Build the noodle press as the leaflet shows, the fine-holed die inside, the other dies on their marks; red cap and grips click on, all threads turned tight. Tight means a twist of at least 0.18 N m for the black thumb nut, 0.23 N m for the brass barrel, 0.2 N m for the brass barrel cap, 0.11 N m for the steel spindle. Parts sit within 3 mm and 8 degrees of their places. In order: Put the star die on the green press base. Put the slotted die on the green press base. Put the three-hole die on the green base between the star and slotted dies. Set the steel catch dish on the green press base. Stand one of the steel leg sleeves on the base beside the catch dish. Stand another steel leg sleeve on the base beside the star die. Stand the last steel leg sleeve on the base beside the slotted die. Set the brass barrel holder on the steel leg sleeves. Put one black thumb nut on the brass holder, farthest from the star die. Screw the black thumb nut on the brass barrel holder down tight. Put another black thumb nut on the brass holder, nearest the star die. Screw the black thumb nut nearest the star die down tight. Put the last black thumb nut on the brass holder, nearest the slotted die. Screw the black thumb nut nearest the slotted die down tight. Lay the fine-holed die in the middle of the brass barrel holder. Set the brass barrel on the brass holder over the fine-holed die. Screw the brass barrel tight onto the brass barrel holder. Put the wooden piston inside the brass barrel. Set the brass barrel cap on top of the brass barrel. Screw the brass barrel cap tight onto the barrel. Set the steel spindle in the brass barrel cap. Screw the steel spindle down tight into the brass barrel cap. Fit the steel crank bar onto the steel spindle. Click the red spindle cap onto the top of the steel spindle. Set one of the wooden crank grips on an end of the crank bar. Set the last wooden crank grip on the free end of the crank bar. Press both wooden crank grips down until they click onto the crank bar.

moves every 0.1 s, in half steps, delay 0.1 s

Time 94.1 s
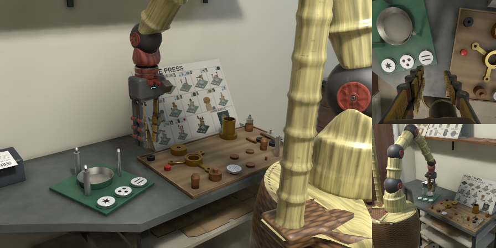C521 R476608497499600500570501572040e534464450

R626508558
R626508558501498498500
R628506559
R628506559
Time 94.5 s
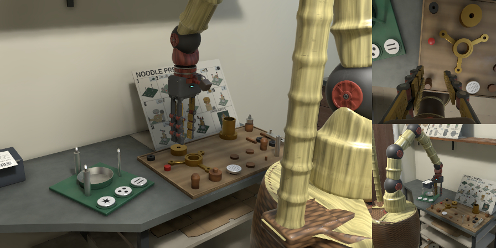C521 R502610509499600500569501572040e546462456

R628506557
R628506559
R628506559
R626508558
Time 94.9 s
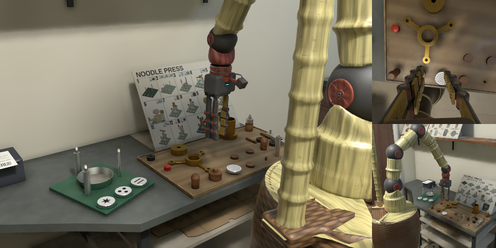C521 R528611521499600500569501572040e557461461

R626508558
R627508561
R623506560
R615508554
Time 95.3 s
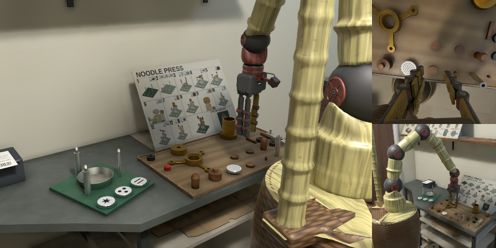C521 R553613533499600500569501572040e569463468

R598508547501498498500
R582510537
R562510530
R538514518503500497500
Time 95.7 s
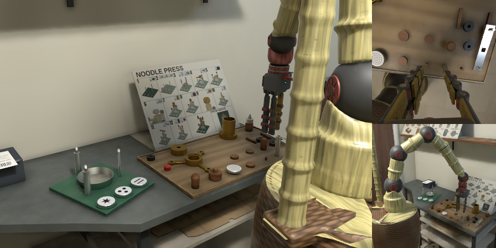C521 R574615543499600499568501573040e578467475

R520514509
hold
hold
hold
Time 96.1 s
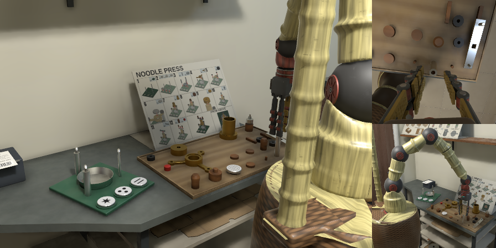C521 R580618546500600500568500573040e581469478

hold
hold
R497496497
R495496496
Re497500516
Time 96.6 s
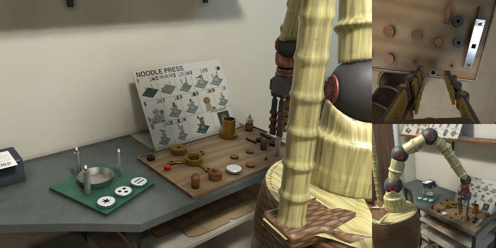C521 R580618546500600501568499573040e581469478

hold
hold
R501522498
R501544498
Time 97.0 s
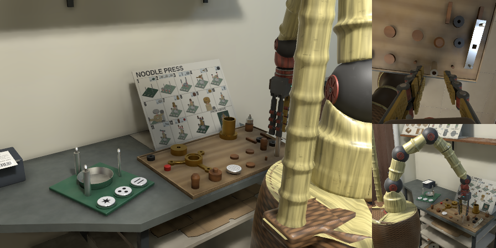C521 R579618546500600501568499573040e580468478

R499556497
R498548499
R499538497
R499524496
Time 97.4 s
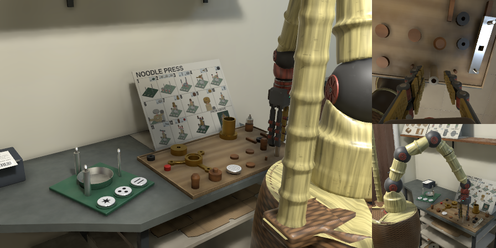C521 R579628546500600500568500573040e580474484

R501510498
hold
hold
R499496497
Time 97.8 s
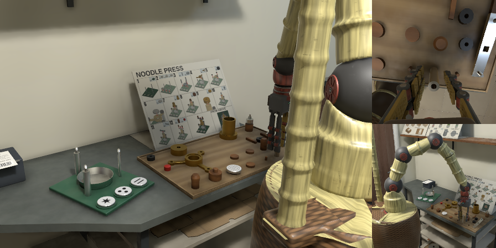C521 R579632546500600501568500573040e580477486

R499496497500500500460
hold
hold
hold
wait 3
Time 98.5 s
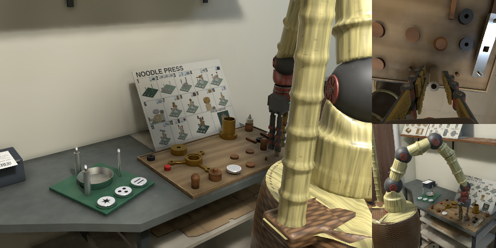C521 R579632546500600501568500573028e580477486

hold
hold
hold
hold
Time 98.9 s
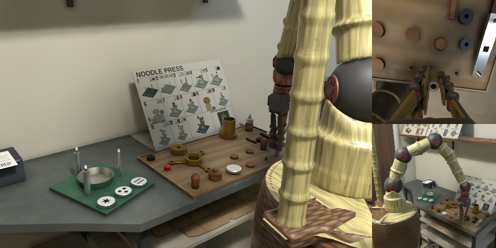C521 R579632546500600501568500573016e580477486

hold
R499474497
R499448497
R499428497
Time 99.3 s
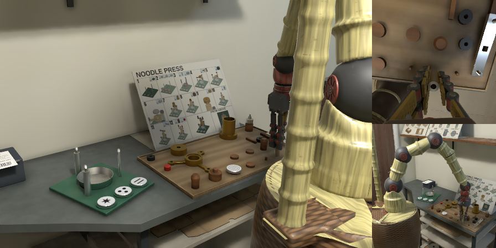C521 R579630546500600501568500573016e580476485

R491426495
R461432484
R424442474
R390458462
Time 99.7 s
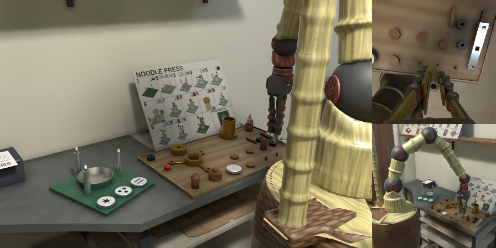C521 R575616544500600501568499573016e579468477

R371472456
R364480453
R365486451499502502500
R365486451
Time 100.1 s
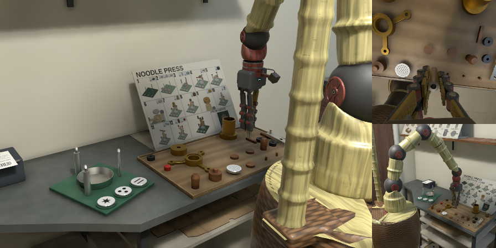C521 R548611536501600501568499573016e567463469

R365486451
R364486453
R366486454
R366488454
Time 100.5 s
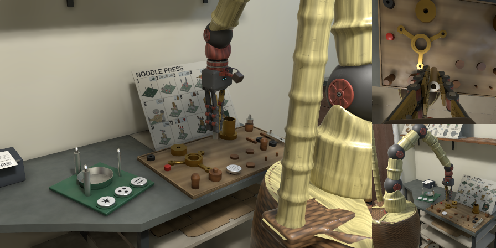C521 R520608526501600501569498572016e555462463

R366486454
R363486455
R365486455
R365486455499502504500
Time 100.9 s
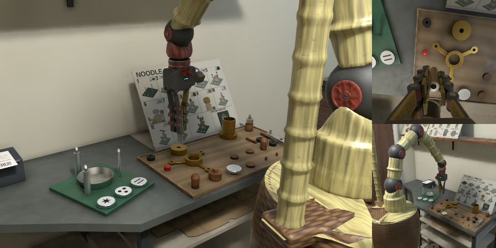C521 R492606517501600501569499572016e542464459

R367486456
R375488457
R387492461499500502500
R405494467
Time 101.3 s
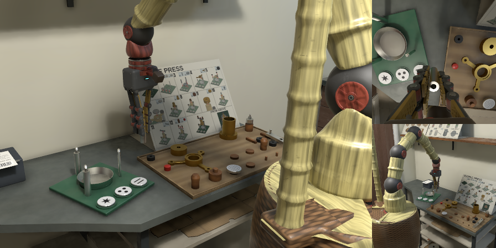C521 R465604508500600501570499572016e529468456

R424498474
R450504485
R475508492
R493506495
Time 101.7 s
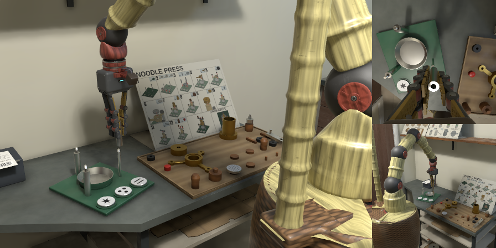C521 R450605503500600500570500572016e520472455

hold
hold
hold
hold
hold
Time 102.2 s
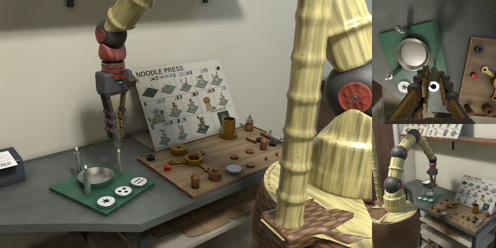C521 R450606503499600500570500572016e519473455

R504496501
R506496502
hold
hold
hold
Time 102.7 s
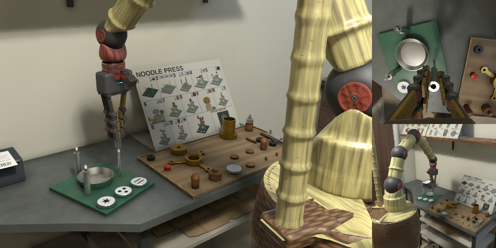C521 R450606503500600500570500572016e519473455

R504502499
R504506499
R504508499
R503506499
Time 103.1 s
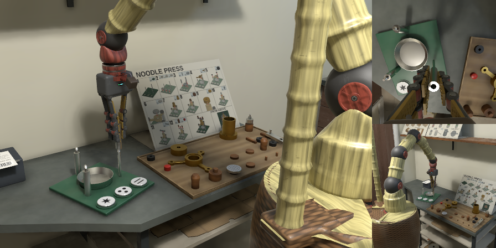C521 R450607503500600500570500572016e519474455

R503508499
R503510499
R503506499
hold
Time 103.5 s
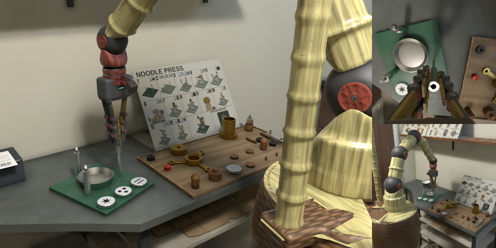C521 R450610503500600500570500572016e518475456

hold
R503514499
R503532499
R504550499
R504564499
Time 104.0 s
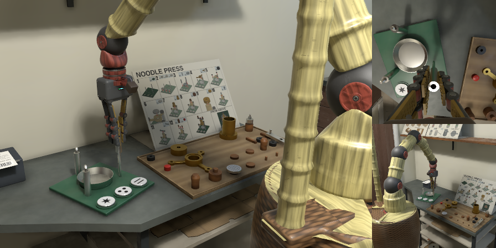C521 R450611503499600501570500572017e517476456

R503550499
R503538497
R505538498
R505538498
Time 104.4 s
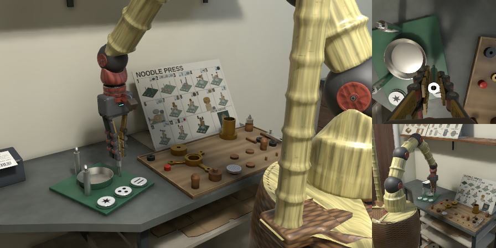C521 R450623504500600500570500572016e514482459

R504532499
R503524499
R503510499
hold
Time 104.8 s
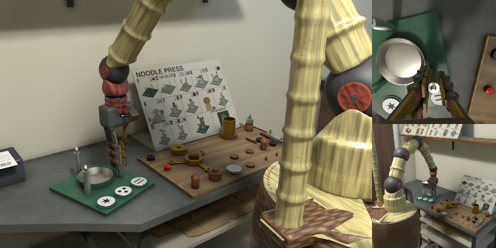C521 R450630504500600500570500572016e511486461

hold
hold
hold
R503498499500500500540
R503498499500500500540
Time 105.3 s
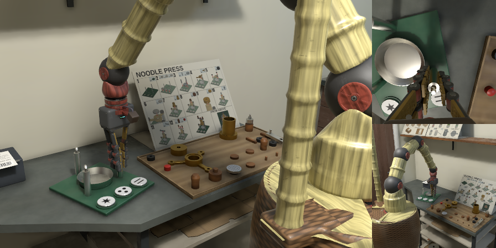C521 R450631503500600500570500572016e511487461

R503496499500500500540
R504494499500500500540
R504494499500500500540
R503496499500500500540
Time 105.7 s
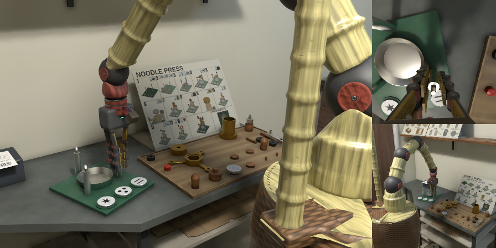C521 R450631503500600500570500572021e511487461

R503498499500500500540
R503498499499500502540
R503496499499500502533
hold
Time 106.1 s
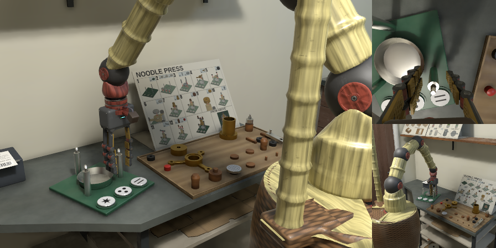C521 R450631503500600500570500572054e511487461

hold
hold
hold
hold
